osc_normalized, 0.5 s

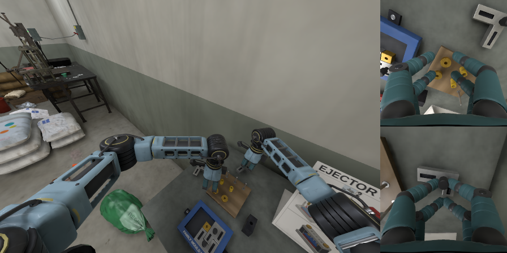R 597 -171 40, 0 0 -100, 86 -51 0, 8, tips 19 -12 130, 19 12 130, -19 4 130, -19 -5 130. L 429 11 91, -1 0 -100, 100 -1 -1, 27, tips 19 21 131, 19 -22 131, -19 -21 131, -19 21 131. Base. Camera 139 22 623, 75 20 -62, 26 -97 0

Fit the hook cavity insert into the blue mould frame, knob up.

[0.001, 0.004, 0.137, 0.011, 0.007, -0.108, 1.00, 0.000, 0.000, 0.000, 0.000, 0.000, 0.000, 0.000, 0.000, 0.000, 0.000, 0.000, 0.000, 0.546, 0.212, -0.015, 0.005, -0.003, 0.288, 0.52, 0.000, 0.000, 0.000, 0.000, 0.000, 0.000, 0.000, 0.000, 0.000, 0.000, 0.000, 0.000, 0.000, 0.000, 0.000]
